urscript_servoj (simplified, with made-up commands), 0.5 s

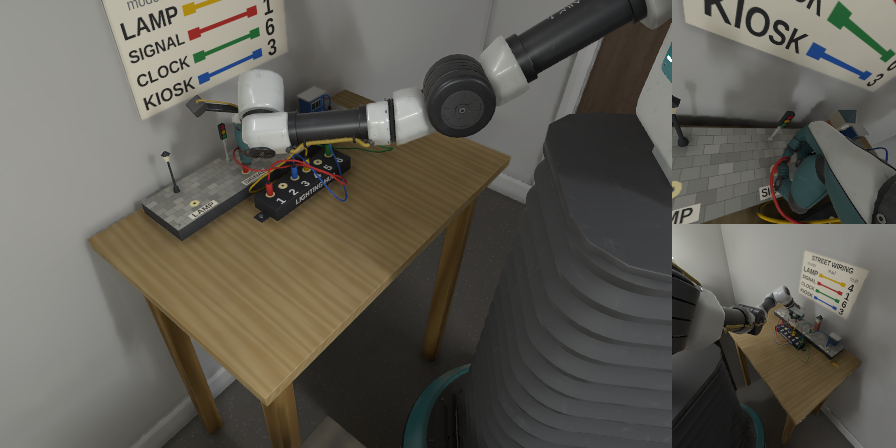R joints 48 -6 36 -40 -68 85, 660 -250 55, 13 6 -99, 38 -93 0, 0, tips 18 38 107, 19 55 109, 7 45 63, -10 43 56, -22 42 51. Torso joints 389. Base. Camera 362 514 633, 11 -72 -69, -99 -14 -1
servoj([0.8385, -0.1065, 0.6208, -0.6981, -1.1821, 1.4847])
rq_move(255)
set_thumb([0.018, 0.038, 0.107])
set_index([0.019, 0.055, 0.109])
set_middle([0.007, 0.045, 0.063])
set_ring([-0.010, 0.043, 0.056])
set_little([-0.022, 0.042, 0.051])
set_torso([0.389])
set_base([0.000, 0.000, 0.0000])

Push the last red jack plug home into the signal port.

servoj([0.8359, -0.1076, 0.6290, -0.6983, -1.1866, 1.4818])
set_thumb([0.020, 0.054, 0.096])
set_index([0.023, 0.037, 0.097])
set_middle([0.007, 0.046, 0.061])
set_ring([-0.010, 0.044, 0.054])
set_little([-0.022, 0.043, 0.049])
set_base([0.000, 0.000, 0.0001])
